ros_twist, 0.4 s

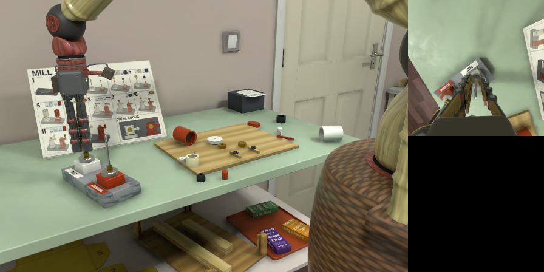R 645 391 963, -1 0 -100, 89 -45 -1, 21. Camera -176 615 1253, 77 -55 -33, -59 -81 -2

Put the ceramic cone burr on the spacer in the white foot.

twist: {linear: {x: -0.002, y: -0.001, z: -0.018}, angular: {x: 0.00, y: 0.00, z: 0.00}}
gripper: {position: 0.018}
